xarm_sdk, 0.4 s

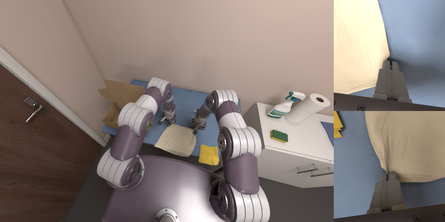R 460 -86 829, -1 0 -100, 1 100 0, 2. L 466 115 829, 1 0 -100, 65 76 0, 2. Base. Camera 13 18 1678, 55 14 -82, 24 -97 0
right.set_servo_cartesian([460.2, -85.9, 828.7, 180.0, -0.8, 179.5])
right.set_gripper_position(22)
left.set_servo_cartesian([465.8, 115.1, 829.0, 179.8, 0.3, 139.2])
left.set_gripper_position(21)
base.move(0.0, 0.0, 0.0)

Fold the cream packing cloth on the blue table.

right.set_servo_cartesian([512.8, -86.7, 824.7, 180.1, -0.6, 179.5])
right.set_gripper_position(35)
left.set_servo_cartesian([518.2, 115.7, 825.2, 179.6, 0.4, 139.2])
base.move(-0.1, 0.0, 0.0)
